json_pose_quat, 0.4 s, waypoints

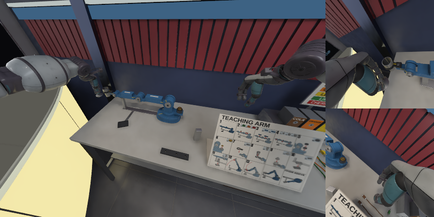R 657 -382 1172, 0 0 -100, 100 -1 0, 37, tips 21 29 153, 30 86 154, 5 87 154. L 889 541 1058, -1 -2 -100, -85 -52 2, 10, tips 21 -40 153, 30 -72 155, 6 -67 154. Base. Head 3 39. Camera 187 5 1482, 78 4 -63, 5 -100 0
{"right": {"position": [0.657, -0.382, 1.172], "rotation": [0.001, 0.712, 0.702, 0.001], "gripper": 0.037, "thumb": [0.021, 0.029, 0.153], "index": [0.030, 0.086, 0.154], "middle": [0.005, 0.087, 0.154]}, "left": {"position": [0.889, 0.541, 1.058], "rotation": [0.011, 0.872, -0.489, 0.002], "gripper": 0.010, "thumb": [0.021, -0.040, 0.153], "index": [0.030, -0.072, 0.155], "middle": [0.006, -0.067, 0.154]}, "base": [0.000, 0.000, 0.000], "head": [0.053, 0.681]}

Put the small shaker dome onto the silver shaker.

{"right": {"position": [0.657, -0.382, 1.171], "rotation": [0.001, 0.712, 0.702, 0.002]}, "left": {"position": [0.958, 0.535, 1.095], "rotation": [-0.002, 0.877, -0.480, 0.003], "gripper": 0.000, "thumb": [0.023, -0.052, 0.150], "index": [0.030, -0.063, 0.152], "middle": [0.006, -0.066, 0.153]}}
